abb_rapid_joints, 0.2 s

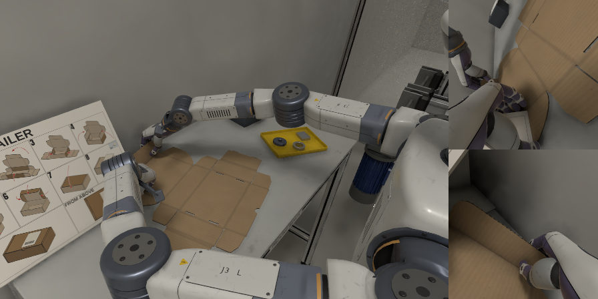R joints 85 9 -109 32 91 -39 22, 802 -134 29, 0 1 -100, 99 12 0, 0, tips 17 59 118, 21 69 124, 4 69 125, -13 71 122, -27 71 110. L joints 78 19 -91 58 101 -42 -59, 708 35 23, 33 4 -94, -13 99 0, 60, tips 15 -9 125, 22 -84 125, 4 -84 125, -13 -85 121, -27 -87 109. Torso joints 688. Base. Camera 171 491 675, 41 -71 -57, -84 -54 7
T_ROB_R: MoveAbsJ [84.7,9.3,-109.3,32.2,91.2,-39.4,22.4], vmax, fine, tool0;
T_ROB_R: g_MoveTo 0.0;
T_ROB_R: Set_thumb [16.6,58.6,117.6];
T_ROB_R: Set_index [20.8,69.3,124.3];
T_ROB_R: Set_middle [3.7,68.9,125.3];
T_ROB_R: Set_ring [-12.5,71.0,121.5];
T_ROB_R: Set_little [-27.3,71.5,109.6];
T_ROB_L: MoveAbsJ [78.0,19.2,-91.0,58.2,101.3,-41.7,-58.7], vmax, fine, tool0;
T_ROB_L: g_MoveTo 60.2;
T_ROB_L: Set_thumb [15.0,-9.0,124.6];
T_ROB_L: Set_index [21.5,-84.2,125.5];
T_ROB_L: Set_middle [4.0,-84.1,125.0];
T_ROB_L: Set_ring [-13.0,-84.5,121.1];
T_ROB_L: Set_little [-27.2,-87.0,109.0];
Set_torso [687.7];
Set_base [0.0,0.0,0.0];

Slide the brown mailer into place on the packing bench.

T_ROB_R: MoveAbsJ [82.5,4.7,-106.7,22.7,93.8,-40.4,15.6], vmax, fine, tool0;
T_ROB_R: Set_thumb [19.9,80.0,102.8];
T_ROB_R: Set_index [20.6,59.5,121.9];
T_ROB_R: Set_middle [4.3,55.4,120.2];
T_ROB_R: Set_ring [-12.2,66.0,120.3];
T_ROB_R: Set_little [-27.5,72.0,109.5];
T_ROB_L: MoveAbsJ [77.7,18.6,-90.7,56.3,101.7,-42.1,-59.8], vmax, fine, tool0;
T_ROB_L: g_MoveTo 59.6;
T_ROB_L: Set_thumb [14.9,-9.1,124.6];
T_ROB_L: Set_index [20.9,-84.6,125.1];
T_ROB_L: Set_middle [3.9,-83.9,125.0];
T_ROB_L: Set_ring [-13.0,-84.7,121.1];
T_ROB_L: Set_little [-27.7,-86.8,109.3];
Set_base [0.0,-0.1,0.0];
